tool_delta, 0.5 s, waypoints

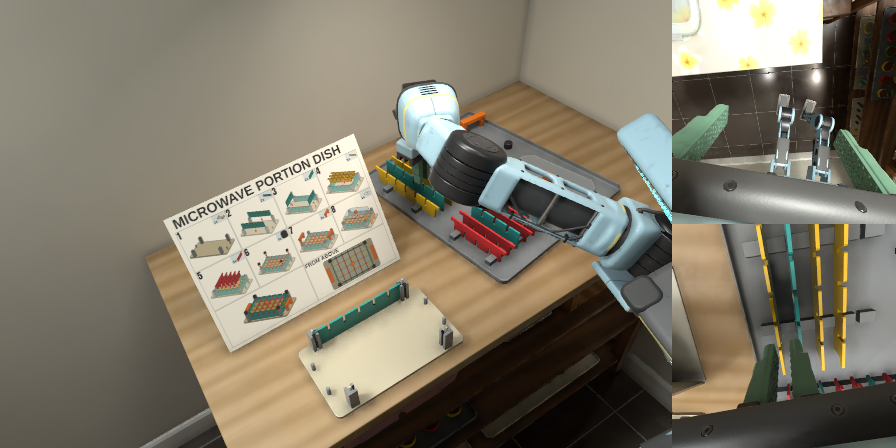R 99 807 948, 0 100 -1, 74 0 67, 14. L 221 658 55, 0 100 0, -21 0 98, 110. Base. Camera 905, -9 70 71, 99 13 0

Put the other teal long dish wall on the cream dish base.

R548524519499501510500 L500500500500500500500 B500500500
